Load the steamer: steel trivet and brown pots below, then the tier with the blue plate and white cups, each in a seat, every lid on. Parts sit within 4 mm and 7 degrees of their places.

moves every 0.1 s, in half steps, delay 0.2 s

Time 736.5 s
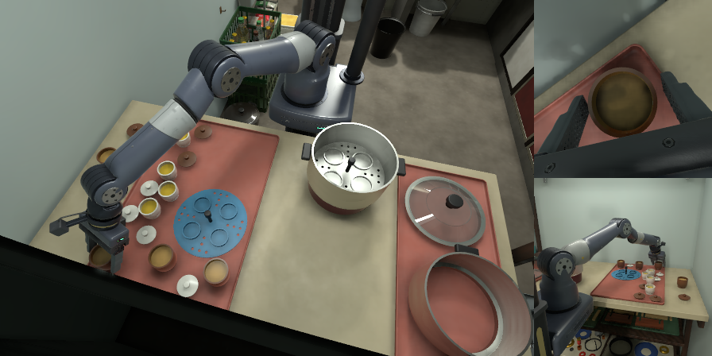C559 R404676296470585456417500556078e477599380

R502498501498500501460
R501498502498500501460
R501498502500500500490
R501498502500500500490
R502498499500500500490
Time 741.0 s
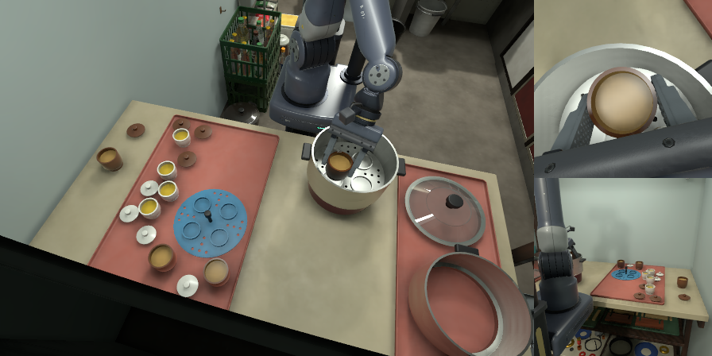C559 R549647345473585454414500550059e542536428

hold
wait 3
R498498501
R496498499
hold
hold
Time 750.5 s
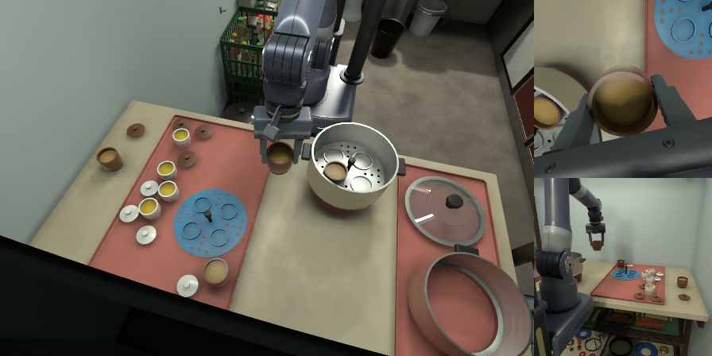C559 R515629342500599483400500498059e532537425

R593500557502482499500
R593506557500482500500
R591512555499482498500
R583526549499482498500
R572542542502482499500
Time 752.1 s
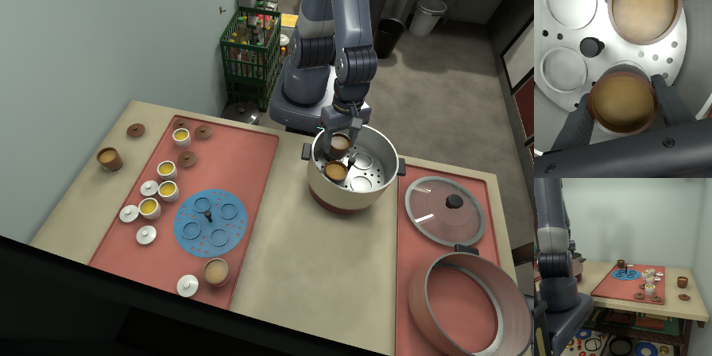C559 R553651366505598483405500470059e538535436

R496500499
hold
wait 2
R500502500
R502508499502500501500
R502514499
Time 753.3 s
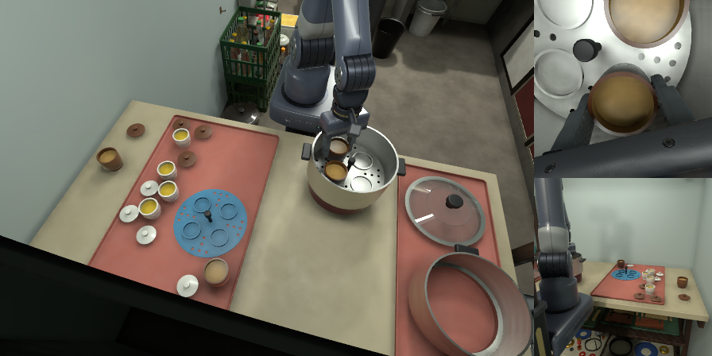C559 R553655365505599485405500470059e539536432

hold
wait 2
R498470501
R498440499500502500500
R487418489500504500500
R474410476502504499500
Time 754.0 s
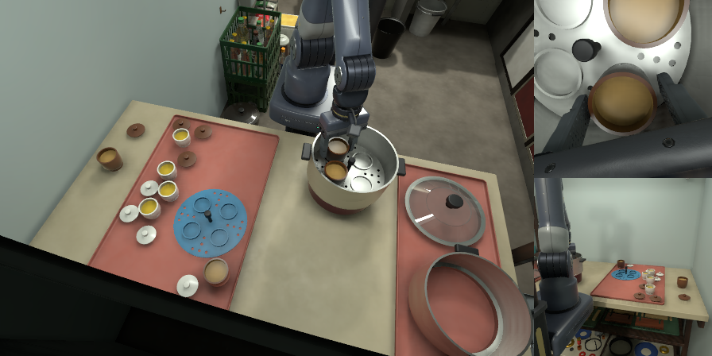C559 R553653365504599485405500470071e539535433

R454422457502504499500
R439444440502504501500
R428468429502506501500
R422488424502506501507
R420504423502506501500
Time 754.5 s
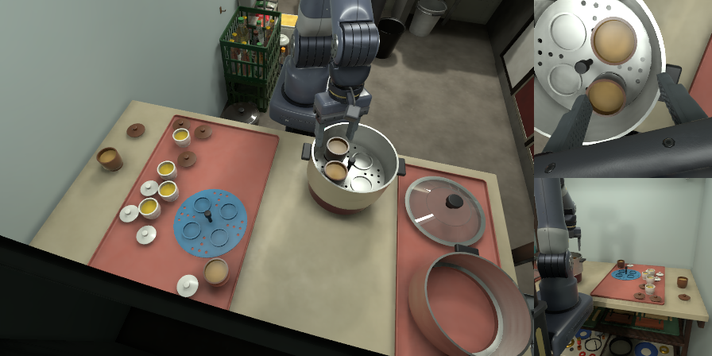C559 R544633356504599486404500473071e537535439

R420514423501506502500
R420520425500506500500
R423524426500504500500
R425530426501504502500
R425534426501506502500
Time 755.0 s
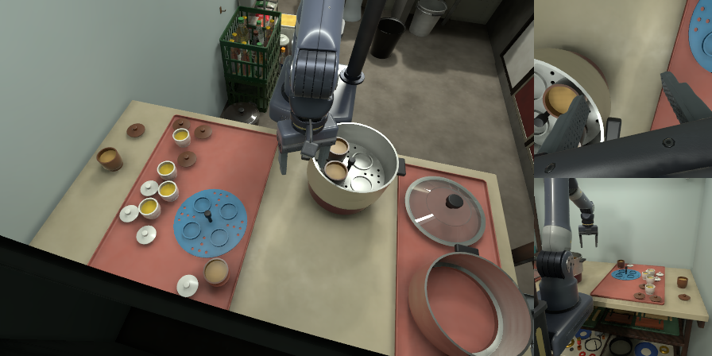C559 R523633335503599488402501479078e533538418

R425538428501506502500
R425540428501506502500
R428542431501504502500
R426546430500504500500
R428548431500506500500
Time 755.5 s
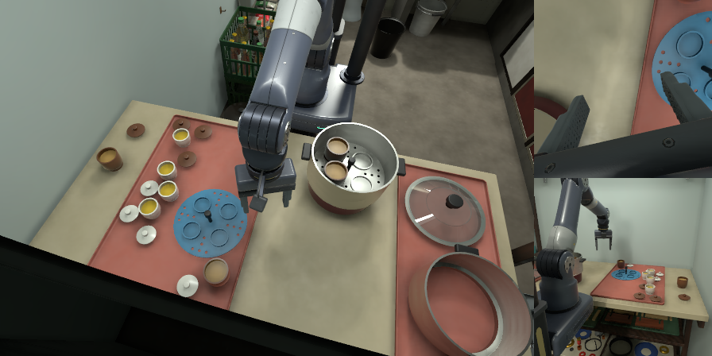C559 R503643315502599489401500483078e523549396

R428550431501506502500
R431554432501506502500
R436554437501506502500
R449550452
R466542468500502500500
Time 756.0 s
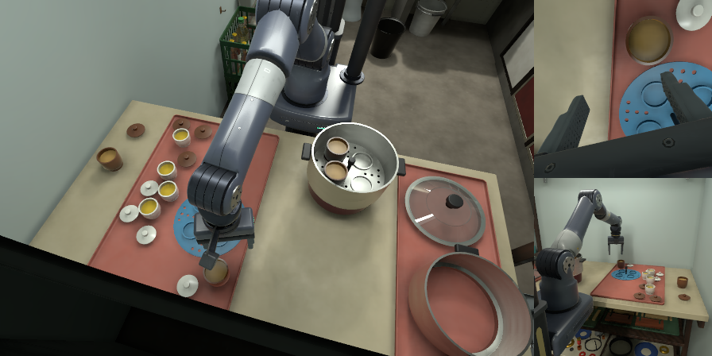C559 R483656296501600491401500488078e511569376

R483522484
hold
hold
hold
hold
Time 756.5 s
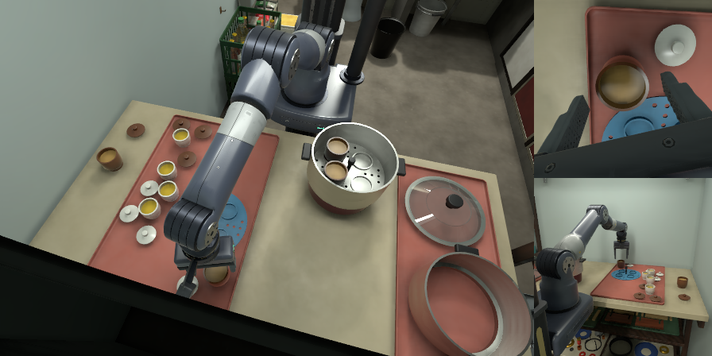C559 R475665288501600492401500490078e506583368

hold
hold
R503498503
hold
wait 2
R500516500
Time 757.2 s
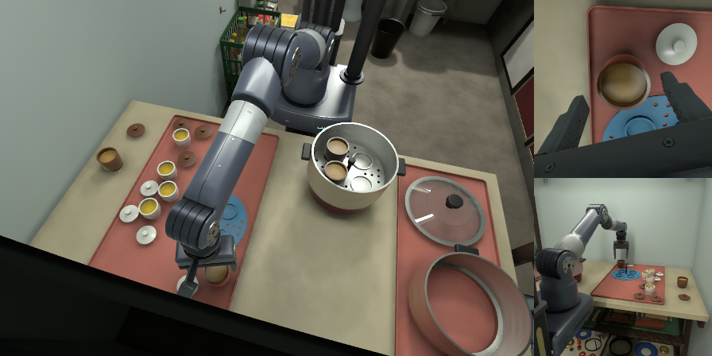C559 R475665288501600492400500490078e506583368

R500536500
R500548500
R501548502500500500460
R501534502500500500460
R501516502500500500460
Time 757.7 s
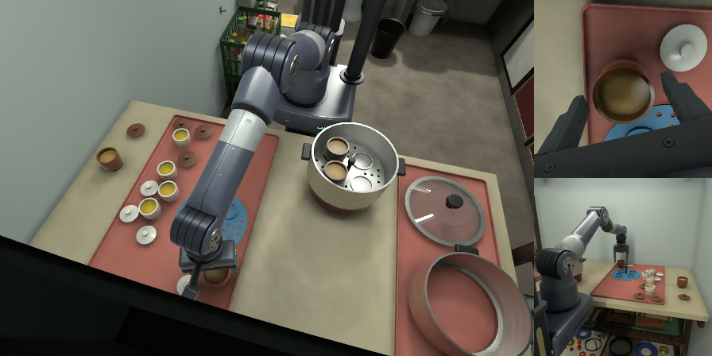C559 R475673288501600492400500490077e505586367

R501502502498500501460
R501500502500500500490
R501500502500500500490
R501500502500500500490
hold
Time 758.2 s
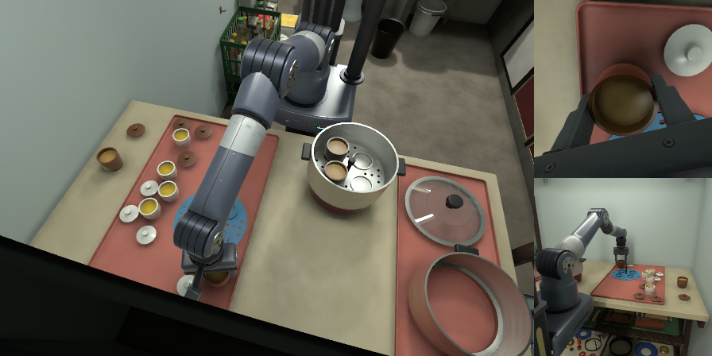C559 R475676288501600492400500490059e505588366

hold
hold
R501472502
R501444502
R501414502
R504402505
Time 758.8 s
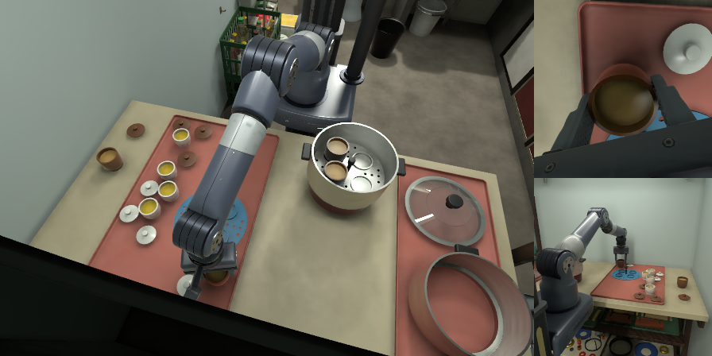C559 R475673288501600492400500490059e505587366

R516404512500498500500
R533416522500494500500
R555430534500492500500
R570438542500492500500
R580444546500492500500
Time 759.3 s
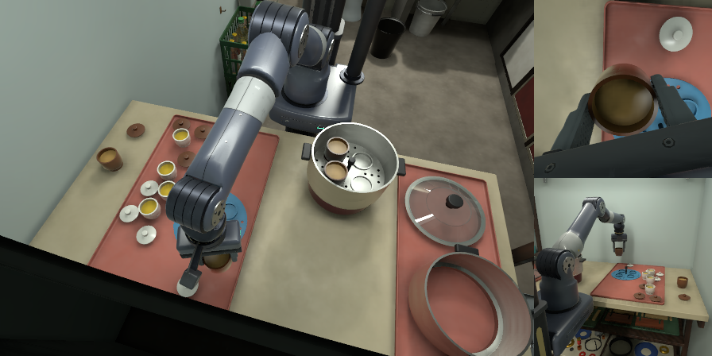C559 R481650291501600491401500487059e509575372

R583450549502492499500
R585456551502490499500
R585460551500490500500
R588464554499492498500
R591468555499492498500
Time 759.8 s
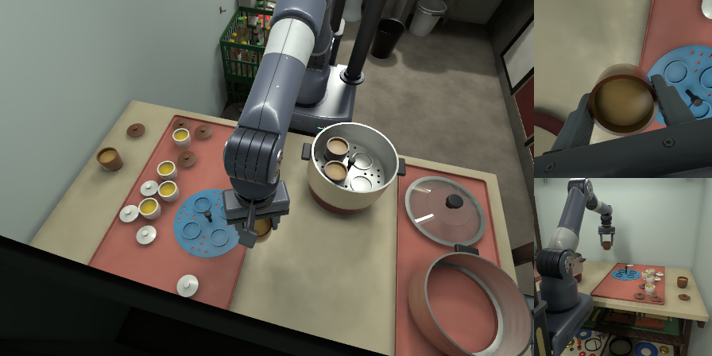C559 R500638303501600492402500480059e521556386

R588472554500492500500
R590476553502492499500
R591480555502492499500
R590484553500492500500
R590490553499492498500
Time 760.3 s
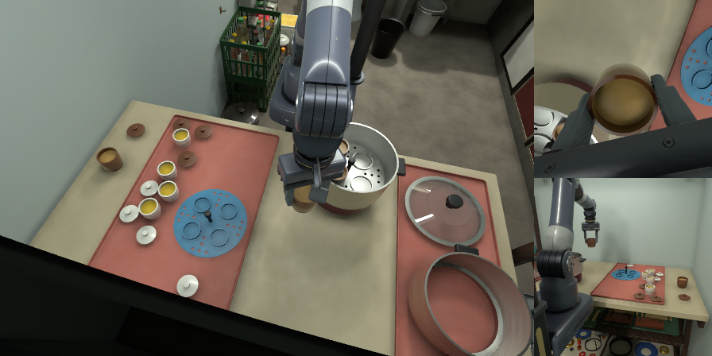C559 R527630318502600492404500472059e532545402

R591496555499490498500
R588502554500490500500
R588512554502492499500
R588528552502492499500
R578542547499492498500
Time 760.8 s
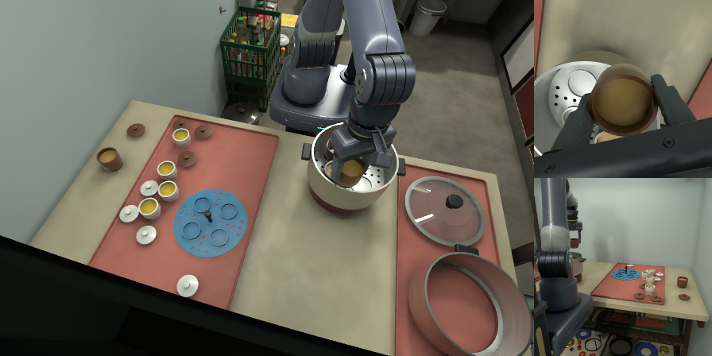C559 R552629333502600492407499464059e540539415

R560562535499492498500
R540576524499492498500
R518572513
R504558505500498500500
R498532501
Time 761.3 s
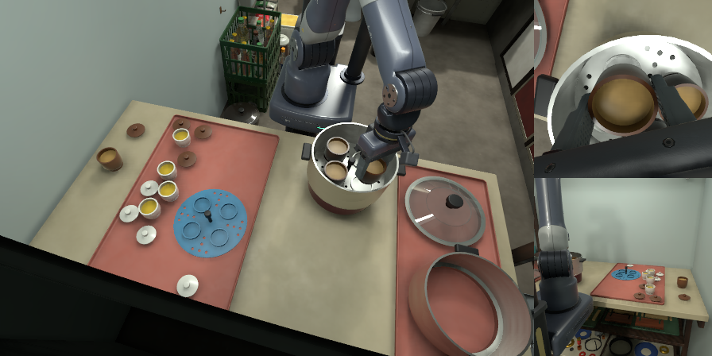C559 R569645343504600492410500457059e545539416

hold
hold
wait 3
R496498501
hold
hold
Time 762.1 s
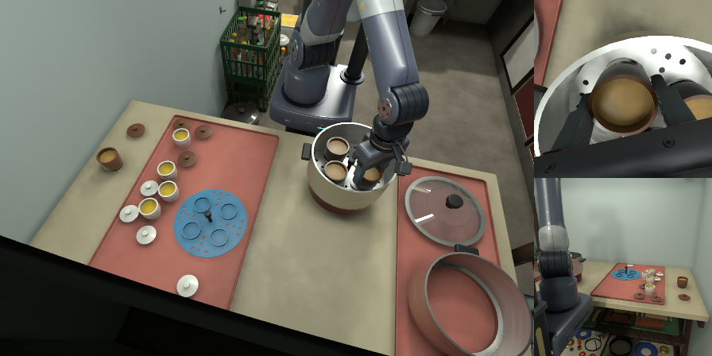C559 R569651343503600492410500457059e547541411

hold
R500504500
R500510500
R500516500
R499518502
R499514502
